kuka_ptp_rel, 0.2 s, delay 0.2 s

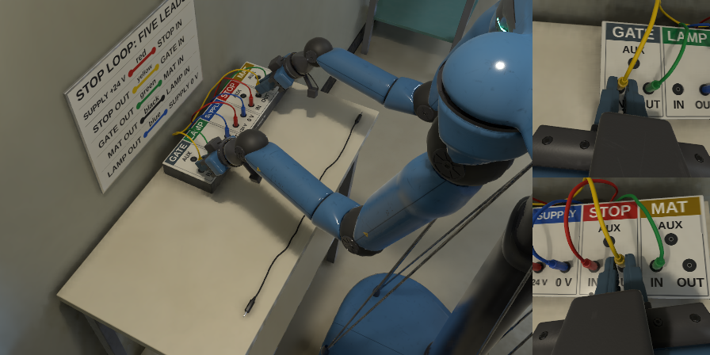R joints 9 10 85 15 -54 -22, 644 -259 83, 68 10 -73, 15 -99 0, 11. L joints -18 13 81 -9 -52 14, 643 58 83, 67 -9 -73, -13 -99 0, 11. Torso joints 795. Base. Camera 99 776 1156, 28 -55 -79, -89 -46 1

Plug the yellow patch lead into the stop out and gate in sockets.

R: PTP_REL {A1 -0.12, A2 0.23, A3 -0.83, A4 0.00, A5 0.53, A6 -0.02}
R: GRIP(0.0)
L: PTP_REL {A1 0.03, A2 0.36, A3 -0.78, A4 -0.01, A5 0.35, A6 0.04}
L: GRIP(0.0)
